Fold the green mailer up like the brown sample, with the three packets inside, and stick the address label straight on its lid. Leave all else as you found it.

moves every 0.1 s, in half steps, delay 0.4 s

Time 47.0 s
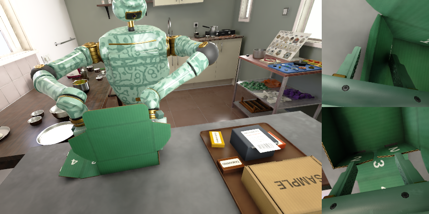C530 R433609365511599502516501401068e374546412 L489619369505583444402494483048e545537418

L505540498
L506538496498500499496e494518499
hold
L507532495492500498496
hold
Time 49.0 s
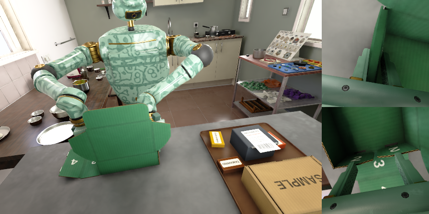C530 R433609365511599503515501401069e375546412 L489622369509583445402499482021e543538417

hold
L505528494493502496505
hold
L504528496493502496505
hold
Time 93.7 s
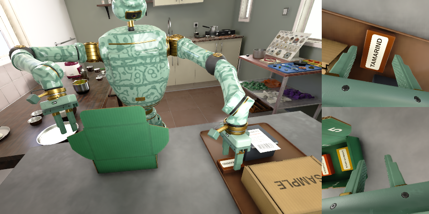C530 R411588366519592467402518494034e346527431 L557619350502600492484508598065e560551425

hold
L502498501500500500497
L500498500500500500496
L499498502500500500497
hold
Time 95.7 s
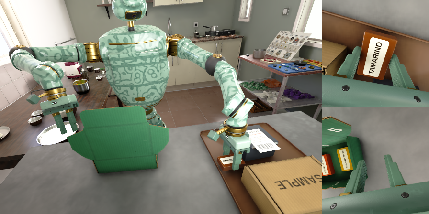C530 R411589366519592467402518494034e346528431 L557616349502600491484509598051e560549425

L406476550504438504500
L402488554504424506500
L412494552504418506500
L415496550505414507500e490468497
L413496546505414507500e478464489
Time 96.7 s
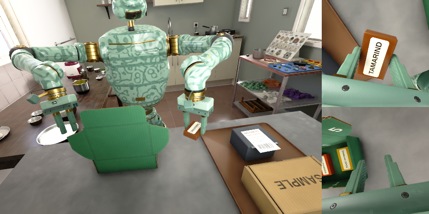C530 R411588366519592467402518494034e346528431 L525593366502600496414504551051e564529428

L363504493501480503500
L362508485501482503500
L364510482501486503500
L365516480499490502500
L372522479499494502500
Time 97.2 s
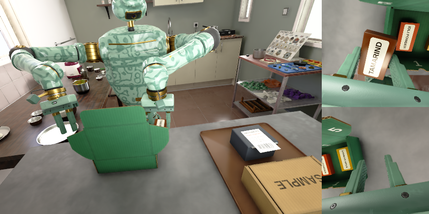C530 R411588366519592467402518494034e346528431 L493593372501600500400501506051e545524420

L399536483
L436544490
L471532495
L493512496
hold
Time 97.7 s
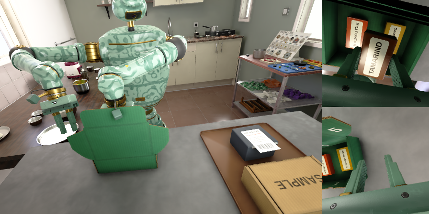C530 R411588366519592467402518494034e346528431 L458597367500600501400501494051e510531416

hold
L500516500
L500534500
L500554500500498500500
L500562500
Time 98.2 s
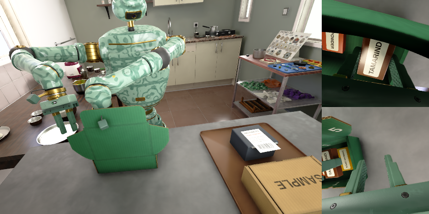C530 R411588366519592467402518494034e346528431 L449603366500600500400500494051e498538418

L499554502
L502534501500500500511
L500516500
L499504502
hold
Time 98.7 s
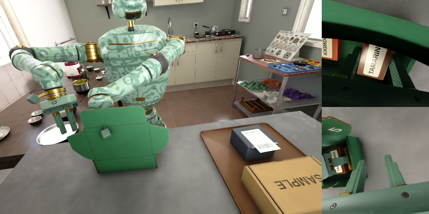C530 R411588366519592467402518494034e346528431 L449614366500600500400500493051e496544419

hold
hold
R503492499508512488500 L500468500e506472496
R507486495518526478500 L504434502500500500497
R510476489527540464500 L521400503
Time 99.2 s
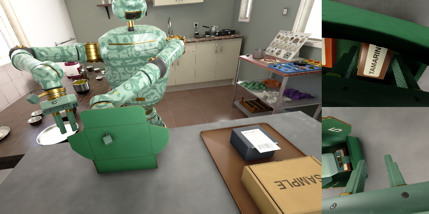C530 R411588366519592467402518494034e346528431 L449619366500600500400500493062e495548420

R513470487533548456500 L543388508500496504497
R516464481536552451500 L577398507498484513500
R517464475533544452500 L606420508498472521497
R514470467514506462500 L623440505499462529500e669446510
R510480462489464472500 L626450502500458531497e666468529
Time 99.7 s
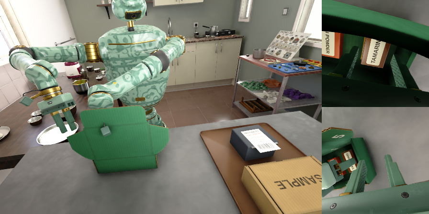C530 R412585364530592475408535518034e346528431 L452604366500600500400500493056e505534416

R504490469468438484500 L628456499498456535500e663486545
R501494476455430491500 L629462497497456537497e659500563
R503494481448428497500 L631464496496454540500
R501496485447428498500 L623466494490460542497
R500498487446430500500 L590474489475490537500
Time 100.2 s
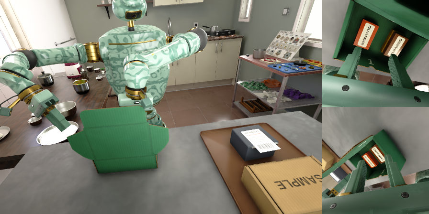C530 R416578357556582484426557535034e348531428 L477587367482598495407481469050e539522418

R500496487447430498500 L550482485458526526497
R499498488446430500500 L519490485450552511500
R499498488445430499500 L505494485448566501497
R499498488445430499500 L500494487447570494500
R501498489445432499500 L500496487447570490497
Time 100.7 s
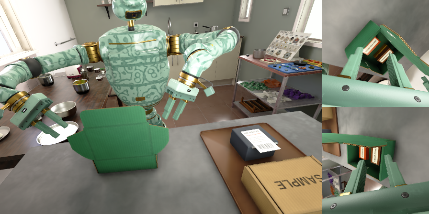C530 R416577352568573491431559459034e352540424 L507579366452585477433448447044e575527437

R503498490444432501500e544520475 L499496488447570490500
R507502490448436501500e547518477 L499498488450572489500e481524480
R525524495468460502500 L499498488450572489500e473520473
R540538500 L498496486448572488500e468516471
R530528503 L497500487448570488500e464516469
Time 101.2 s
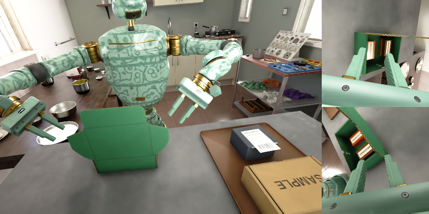C530 R416577349572570501477525406034e361545419 L509577361435571473424437517035e579540440

R512510504498500499500 L498500486448570488500e459510466
L497500479448570488500
L493502474453564488500
L474522480470540492500
L461538489488516496500
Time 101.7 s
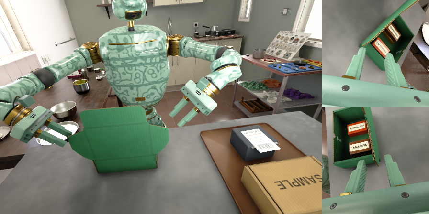C530 R422582348570571505506501400034e369550415 L509576357428568488459471586035e570546431

L470530498
L488510501
hold
hold
R511512501502500501500 L488510501
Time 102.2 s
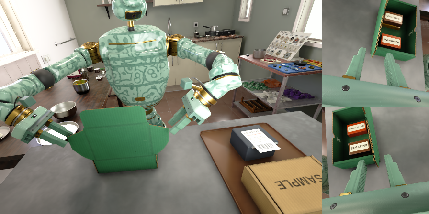C530 R422583348571571505507501400034e368550416 L504581353429571497494499600035e559548425

R522522500 L476522499
R526526502 L471526499
R521520502500502500494 L479520498500500500494
R512510504 L487510500
L496502503500500500494
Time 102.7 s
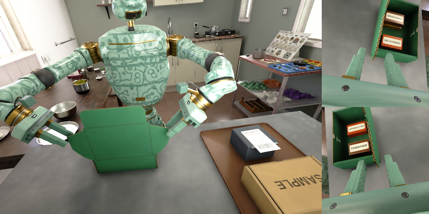C530 R423583348570571505507501400034e369551415 L502583353430571496494499600035e559549425

R499498502500500500494
L502500501500500500494
R500498500500500500494 L500500500
L499498502500500500494
R502500501500500500494
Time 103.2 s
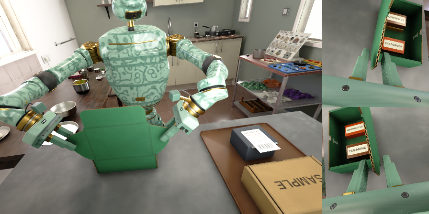C530 R427588348570571505506501400028e371553415 L497587352429571497494498600023e556552424

L502498501500500500497
R501498503500500500497
R499498502 L499500502500500500497
R499498502500500500497
R499498502500504500500 L498498504500496500500
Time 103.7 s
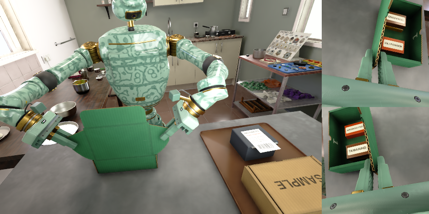C530 R427588348570571505506502400010e371553415 L497587352429571497494498600011e556552424

R500498509500528500500 L498498508500472500500
R500498518500554500500 L496498516499446497500
R505498527499570502500 L492498525499430497500e583486554
R506500528499574502504 L489498526499426497500e565464544
R510500525499574502500 L487498522501426498500e542456528
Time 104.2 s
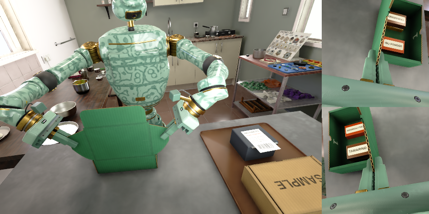C530 R427588348570571505505502400002e370553415 L498587352429571496493498600002e557552424

R514500522502570501500 L483498521501430498500e516462508
R514500521502568501500 L480498517503432499500e490482488
R520500519504570502500e518510487 L478500514504428497500e466520474
R524502514504576502500e551542469 L475500510504420497500e440542459
R527502509502582501500e577544453 L472500506503416499500e415530442
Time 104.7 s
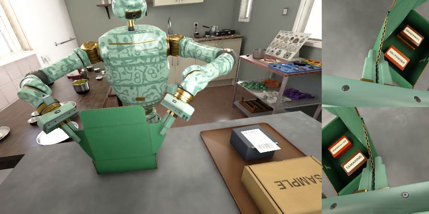C530 R429588353560571464448501415002e350555429 L496587358444571457438499579002e574547435

R529504505502584501500e598526441 L470500501501414498500e394506434
R524506505496574500500 L474504503494426499500e398498445
R513514515475542497500 L484512514476458499500
R503522526457514497500 L494520526457486497500
R497530534445502498500 L497528534446500496500
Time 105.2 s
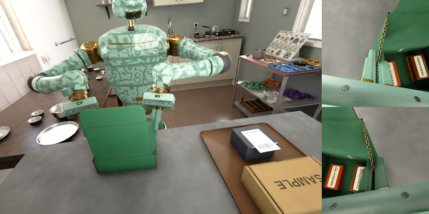C530 R434587358522572434405501469002e357559425 L490587361486572432402499520002e564551428

R495534533441502498500e483556539 L498534535442502496500e499566520
R494538530441502498500e491552536 L499538533440500495500e490568520
R497536525448502497500e499546529 L498536526449500495500
R497522514470502498500 L499522515469500496500
hold
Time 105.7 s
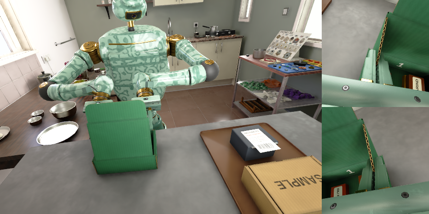C530 R437591363500549413400502502002e366569423 L486590366512549414401497485002e551558423

hold
R500500500502500501500
hold
R499500502500500500514
R499500506
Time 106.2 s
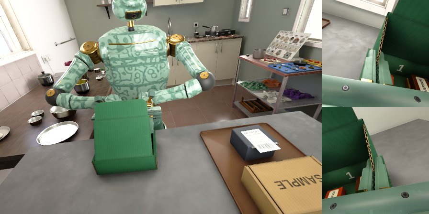C530 R437597368500514401400505501002e365578429 L486597372512514402401495487002e549569426

R499496520
R501490556
R491482581507498508532e483518525
R464468569525488530500e450472515
R442456541542478550500e427422504
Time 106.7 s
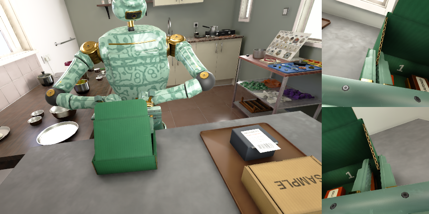C530 R436597369500515401400505501016e365578429 L486597372512515402401495487002e549569426

R446446523549472560500e432396493
R461440512549468560500e454388484
R475432501551464559500
R480428490552462557500
R486422479551458554500
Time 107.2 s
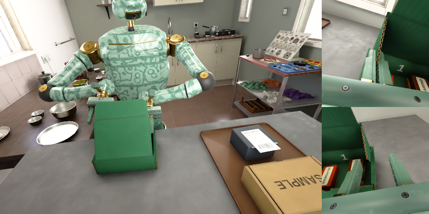C530 R428590383505536407402482488048e355574433 L486597372512515402401495487002e549569426

R492422471549452551514
R507426459545446545500
R525436450540440540500
R553446442538438536500
R581458444533440532500
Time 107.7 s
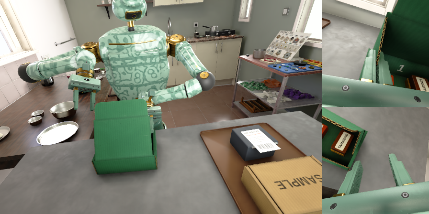C530 R423572381504575434432453443048e349546427 L486597372512515402401495487002e549569426

R608480462526452524500e633476443
R624500479517464515500
R631514489512476508500
R622522493506484505500
R600524496
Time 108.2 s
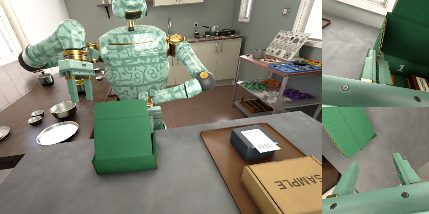C530 R435558367503594466488467407062e368530415 L486597372512515402401495487002e549569426

R572522500
R536514500498500499500
hold
R500502500
hold
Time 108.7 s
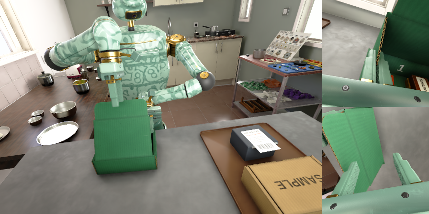C530 R465562365501597475506475403062e399529408 L486597372512515402401495487002e549569426

R499506506502500501500
R496522522506500501500
R495538538513500500500
R495546538518500500500
R497550530521500502500
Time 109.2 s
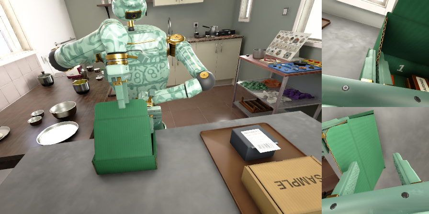C530 R468563365501597475506475403062e404530408 L486597372512515402401495487002e549569426

R497554519525500503500
R497554510526500502500
R499550502526500502500
R499544497525500503500
R500538496519500503500
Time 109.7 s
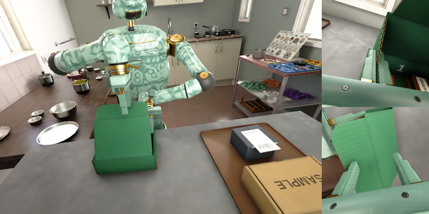C530 R467573373501599488506488401062e401533408 L486597372512514402401495488002e549569426

R500532496506500501492
R499524493482500500500e482530500
R498518490459500498491
R499516488448500497500
R499512488446500496490
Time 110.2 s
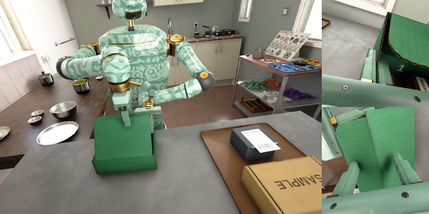C530 R467583373500599510506510401061e407538408 L486597372512514402401495488002e549569426

R499508484445500498500
R501508485450500498490
R500508487470502498490
R500508491487502498490
hold
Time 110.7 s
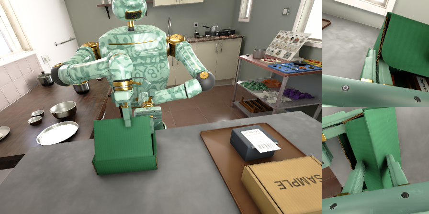C530 R467586371502596473506473404039e399545408 L486597371512514402401496487002e549570426

hold
R500508500 L499496506501500503514
L496496516
R500506500 L492490552
R503502499500502500496 L488484583e507562539
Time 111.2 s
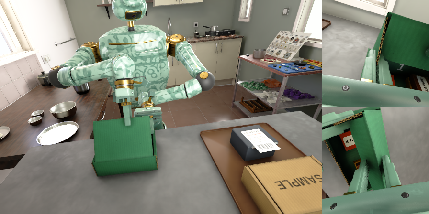C530 R467586369503589455506455411026e395547408 L486597371512514402401496487002e549569426

R504502497500502500509 L517486582e532554549
R503504499498502499500 L562496555500500500514e564526552
R504506502494500499500 L569494523
R501506503494500499500 L539494506
L509496500
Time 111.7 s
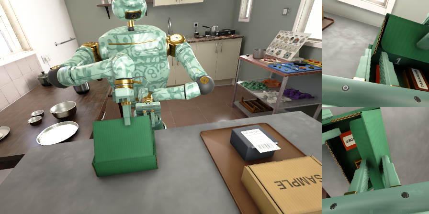C530 R467586369502590456506456410023e395547408 L485595383512515402401495487016e550576430

hold
R500500500500500500500
hold
hold
hold
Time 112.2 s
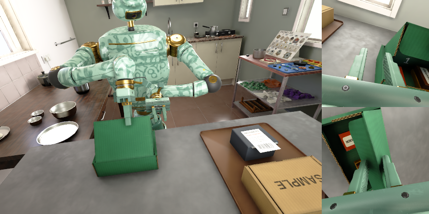C530 R467586370503589454506453412026e395548408 L496594387512515402401495487030e561578438

hold
R498512508487500498500 L529490501
R496524516472500497500 L559478498502502496500
R496536522463502497500 L584466492503506479500e582416518
R497542523460502496500 L590460484510512458500e587388523
R497546521458500495500 L575466479512516439500e570388521
R497548519455500496500 L549476482516518427500e543404512
R497544514460500496500 L528486485517520421500e521422503
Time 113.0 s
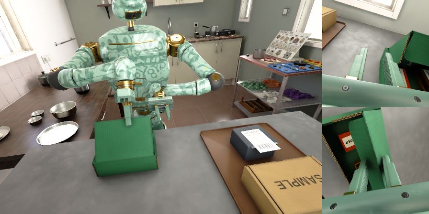C530 R467588372504584446506446416026e393550409 L502592387512515402401496487030e567574439

R497536510475498497500 L516490486517520421500e508434497
R496520504521496503500 L509494491515516434500e499450493
R493508505566494510506 L504496497511512450500e495466493
R495496511589496510500 L499498502507506472500
R498496521588498508513 L499500502
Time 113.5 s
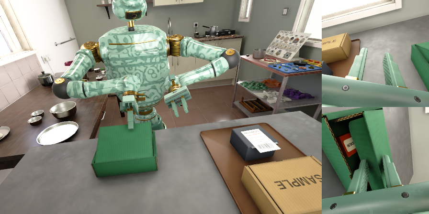C530 R466599377507558419503418442027e391563412 L518585383507521402413548504030e582548443

R501500525566498506500
R501506525543498503514
R497518523521500502500
R497528519506500501510
R497536514500500500500
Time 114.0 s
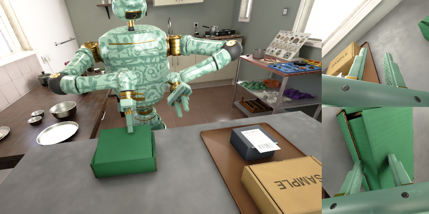C530 R465602380504590456509456411046e391554410 L519584382507527404438576517030e581541442

R498536508
R498532504
R499526502
hold
R499510502
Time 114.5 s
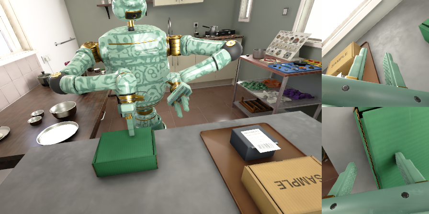C530 R465607385503596474511474404071e392555410 L519584382507527404437576517030e581541442

hold
hold
hold
R497494510504498500500
R496472513
